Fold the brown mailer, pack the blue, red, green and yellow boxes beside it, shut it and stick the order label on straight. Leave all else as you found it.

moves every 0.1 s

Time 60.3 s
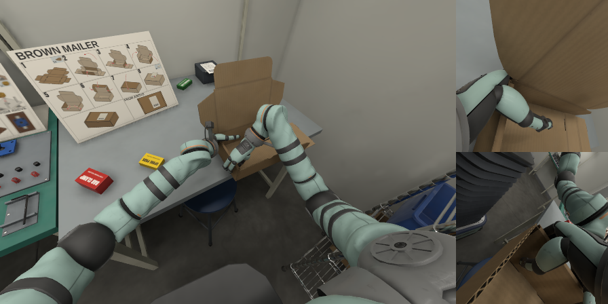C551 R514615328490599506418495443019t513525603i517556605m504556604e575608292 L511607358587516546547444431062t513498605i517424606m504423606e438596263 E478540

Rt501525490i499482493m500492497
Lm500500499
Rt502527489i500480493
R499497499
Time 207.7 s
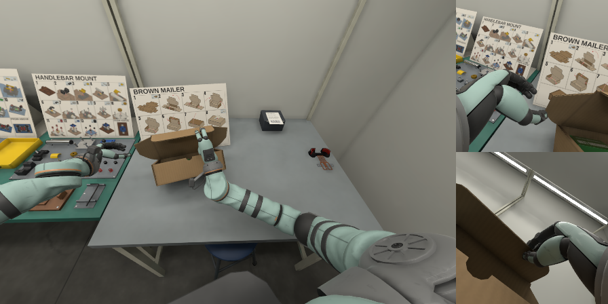C546 R477592361464505593499400504000t513536604i519546606m503546606e562617291 L414605351558557558571500429035t513484604i518437605m504436605e377566242 E478540

hold
L501498499
L502497499500499500500
hold
hold
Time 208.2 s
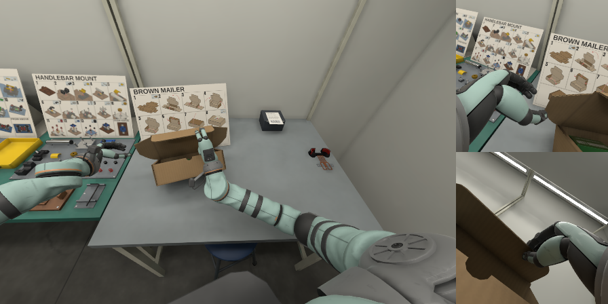C546 R477592361464505593499400505000t513536604i519546606m504546606e562617291 L414604351557557559571500430035t513484604i518437605m504436605e377566242 E478540

hold
Le502509499
L501499500e504524495
Le508535493
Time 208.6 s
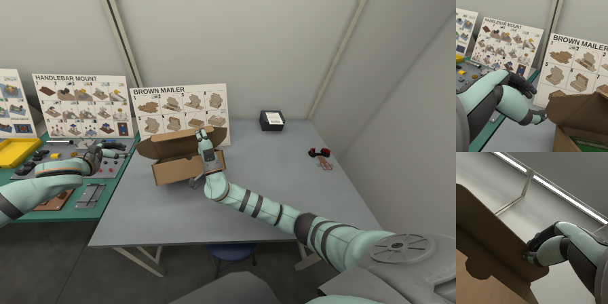C546 R477592361464505593499400505000t513536604i519545606m504546606e562617291 L414604351557557559571500430035t513484604i518437605m504436605e378571241 E478540

L501499499e512540492
Le517542493
Le522543495
Le527544498
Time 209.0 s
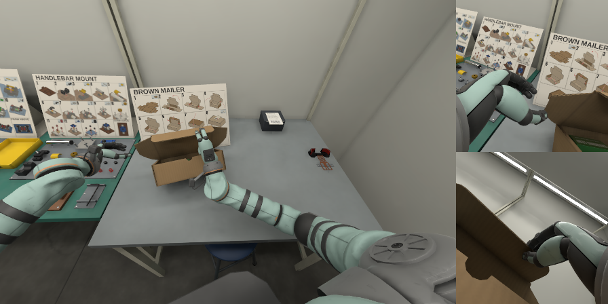C546 R477592361464505593499400505000t513536604i519545606m504546606e562617291 L414604351557557558571500430035t513484604i518437605m504436605e385588238 E478540

L501499500501500500500e533543501
Le539541503
L501498500e544536507
Rt502515494i497483492 Le549532510
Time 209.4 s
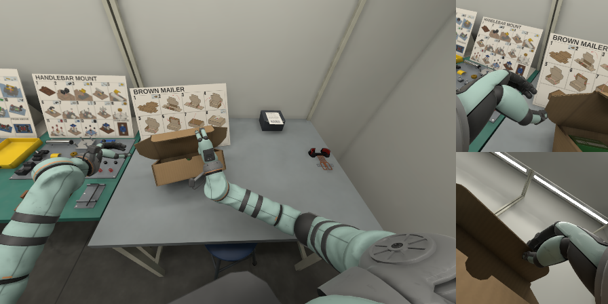C546 R477592361464505593499400505000t513536604i519545606m504546606e562617291 L414604350558557558571500429035t513484604i518437605m504436605e401606239 E478540

Le549525512
L501499500e532513509
L501499500
hold
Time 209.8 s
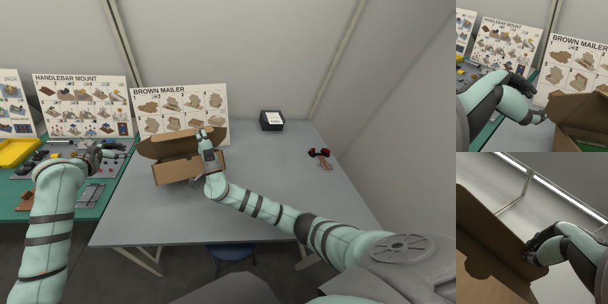C546 R477592361464505593499400505000t514535604i520545606m504546605e562617291 L414604350558557558571500430035t513484604i518437605m504436605e414613242 E478540

R500500500
hold
R501499496499501499500 L499498497500501500500m500501500
R504497490496501498500 L495498492501503500500
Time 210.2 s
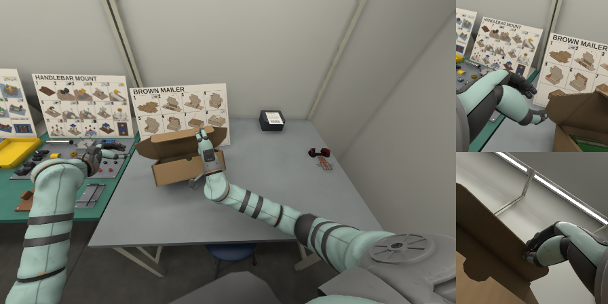C546 R478591360465506593498400506000t514535604i520545606m504545605e562617291 L413604349558557558570501429035t513484604i518437605m504437605e414613241 E478540

R505495485494500498500 L491499485501505499500t500498500i500501500m500500501
R506495483494500498500e509503491 L489499479501507498500t500493499i500505499m500501500
R506496483494500498500 L492501476502509498500t500497500i500502500
R506497484494500498500 L500505474502510498500t500491499i500506499m500504499
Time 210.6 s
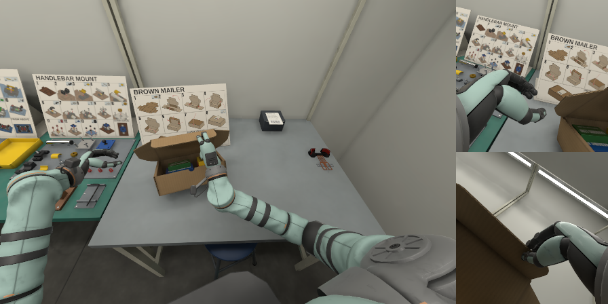C546 R480590354465515592496401515000t514534604i520544605m504545605e566619286 L410605342565555553563501423029t513480604i518440605m504438605e408613234 E478540

R505497484495500498500 L506508473502510499500t500502501i500499501m500501501
R505498485495500498500 L509508473502510499500m500500501
R505499485495500498500 L513509475502510498500m500500501
R505499485496500498500 L517510477502510498500m500501500
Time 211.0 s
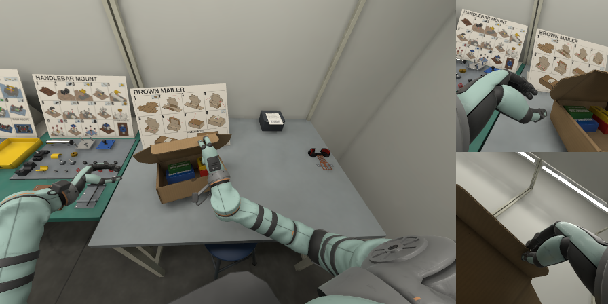C546 R483590347465524591492403523000t514534604i520544605m504544605e569621282 L415610329574551544550503413030t513481605i518439606m504439606e406616223 E478540

R505499487496501499500t502518492m500493496 L520510480502511498500i500501500e505507485
R504500488496501499500 L523511485501511498500
R504500489497500499500 L524511489501509498500t500499500
R504500490497500499500 L524509491502508498500m500501500
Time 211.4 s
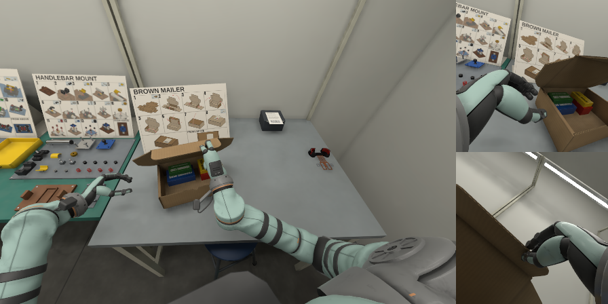C546 R484590341466529589491404528000t514534604i520543605m503544605e570622277 L425615322581548534537504407029t513482605i518440606m504440606e408618217 E478540

R504500489497500499500e504501495 L520507493502507498500
R504500489497500499500e504500495 L515505495501506499500
R503500492497500499500 L509502497
L504500499
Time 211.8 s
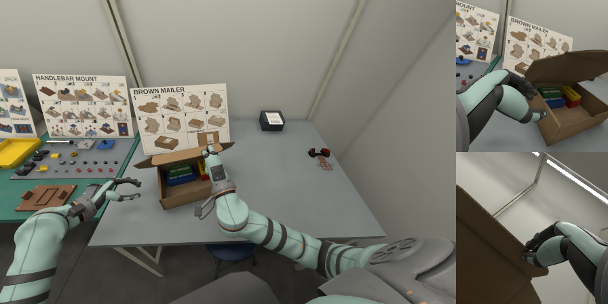C546 R486591337466534588490406532000t514533604i520543605m503544605e572623275 L431617321583547529531505405028t513481605i518440606m504440606e411620216 E478540

R501499498 L501499499
hold
hold
L512503503
L524508508
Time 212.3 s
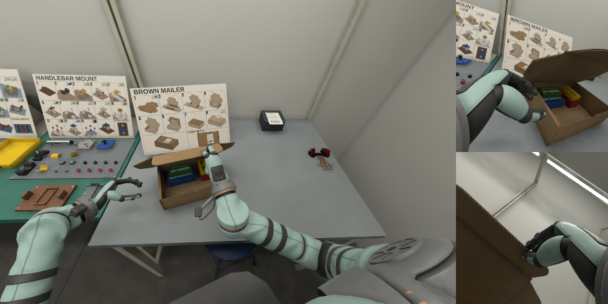C546 R486591337466534588490406532000t514533604i520543605m503544605e572623274 L433618321583547529531505405028t513481605i518440606m504440606e412620216 E478540

L529512509
L527514508
L517515505e518506504
R500498501 L507514502
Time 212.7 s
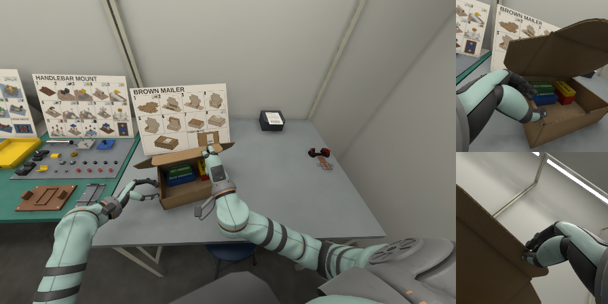C546 R486591337466534588490406532000t514533604i520543605m503544605e572623274 L443624325583547529531505405028t513481605i518440606m504440606e420623219 E478540

R496495510 L502508500
R493492520499500499500
R491492526 L501505500
R489493529e489493523 Lm497501501
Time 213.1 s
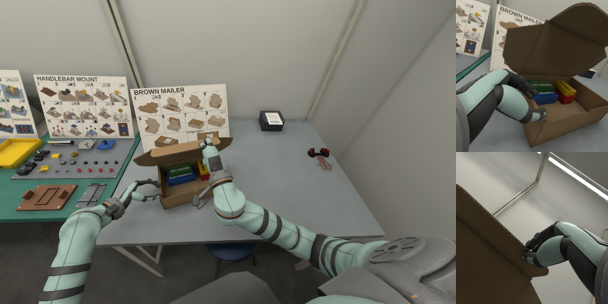C546 R483588345466535588489406533000t514534604i520543605m503544605e567622281 L443625326583546530531506405028t513481605i518440606m506440605e421624220 E478540

R489494530i497484492
R489496530500500500500 Lm496501501
R489498530 Lm496501501
R490500531498500499500t503518492i500486493 Lm496502501
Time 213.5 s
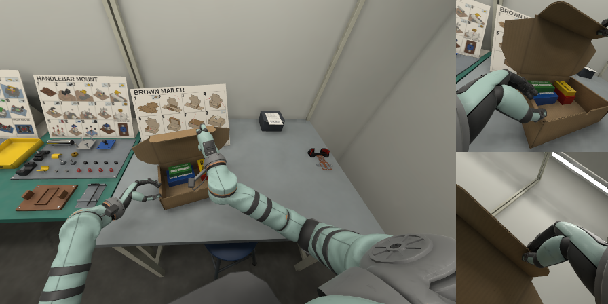C546 R478586358466534588489406532000t513534604i516544605m503544605e562618290 L443625326583546530531506405028t513481605i518440606m505440605e421624220 E478540

R490502531497500499500e490490520 Lm497502501
R490504531497500499500 Lm497502501
R491505528496500499500
R494505521496500499500 Lm496502501
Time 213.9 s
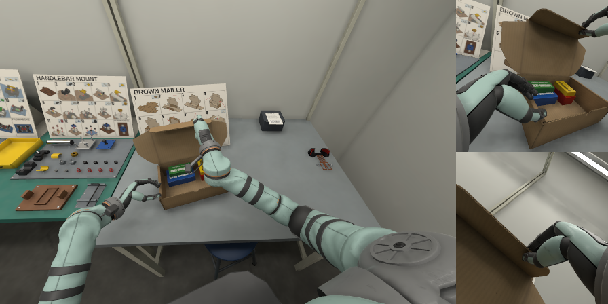C546 R474587370467538586488408537000t512534604i515544605m503545605e557614297 L443625326583546530531507405028t513481605i518440606m505441605e421624219 E478540

R500499503496500499500
R506492486496500498500
R509489476495500498500i501487494 Lm496501501
R510490474494500498500e506504493
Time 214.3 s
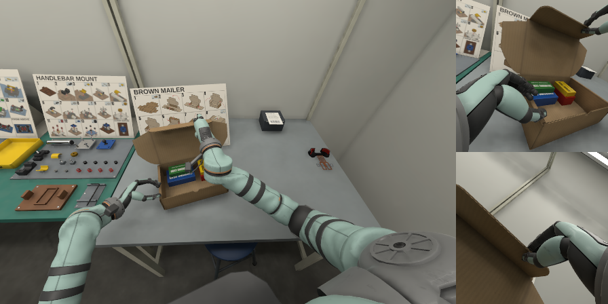C546 R475585366467544583485410542000t513534604i515544605m503545605e558615296 L444625326583546530531507405028t513481605i518440606m504441605e421624219 E478540

R509491476493500498500e504504494
R508494480493500497500t502514495i502490496m501495498e500504493
R505496488t501505498i501497499m500498499e499503495 Lm496501501
Rt500499500i499500500m500501500e500501499
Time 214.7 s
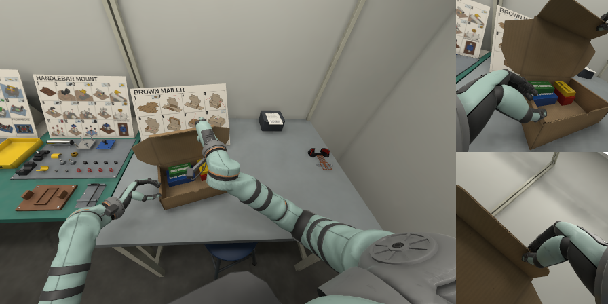C546 R478583357468552579482415549000t513534604i514544605m504545605e559616293 L443625326583546530531507405028t513481605i518440606m504441605e421624220 E478540

Rt500499500i499501500m500501500
Rt500499500i499502500m500502500
Rt500498500i499502500m500502500 Lm496500501
Rt500494500i500506500m500505500
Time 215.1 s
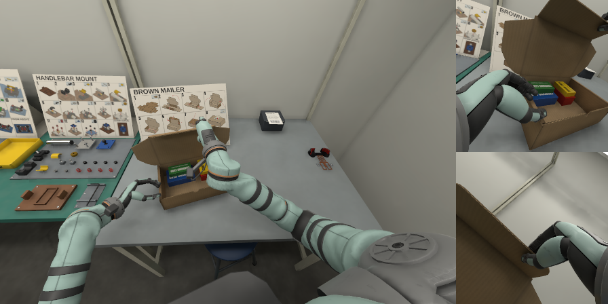C546 R479582357469552579483415549003t512532604i513547605m503547605e559616293 L443624326583546530531507405028t513481605i518440606m503441605e421624219 E478540

Rt500489500i500511500m500511500
Rt500490500i502510500m500510500
Ri503507500
hold
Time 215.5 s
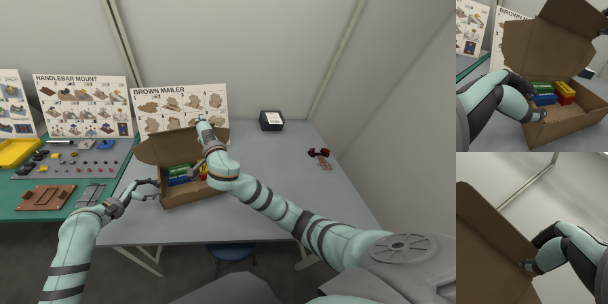C546 R479582357469552579483415549024t512521604i515557605m503558605e559616293 L443624326583546530531507405028t513481605i518440606m503441605e421624219 E478540

Ri502501500
Lm497499501
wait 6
Lm497499502
R499500501
hold
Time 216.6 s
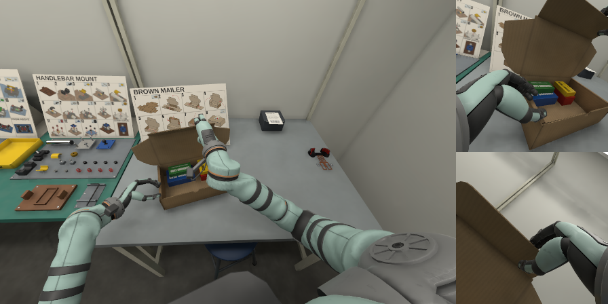C546 R479582357469552579483415549026t512520604i517558605m503559605e559616293 L443624326583546530531507405028t513481605i518440606m503441605e421624219 E478540

hold
hold
R511494500498497502500t500497500i501503500m500503500 L499502499
R523490500495493504500 L497497498
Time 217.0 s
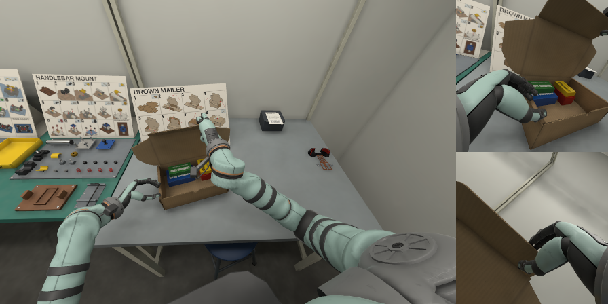C546 R482581357465554577483416551029t512519604i518560605m503560605e561616293 L443624325583546530531506405028t513481605i518440606m503441606e421623219 E478540

R530491501492493507500t500496500i500504500m500504500 L495490498498499500500
R532493503489494509500e533492499 L491484498498498500500m498498501
R530497504487497509500e528492499 L484484498498496501500m502499499
R526502506486499510500 L479487498498493501500t500501500i500499500
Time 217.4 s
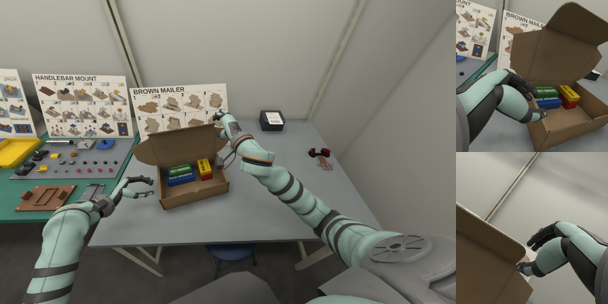C546 R493580358453560565488423562034t512516604i517563605m503563605e575613292 L439619325582548531534504406028t513481605i518440606m501439607e417622218 E478540

R523505508485500510500 L476489498499491501500
R523506509485501509500 L476490499499491502500
R522507511485501509500 L476489501498492502500t500501500m501500500
R521509512485500509500 L478489502498492501500t500501500i500499500m501499500
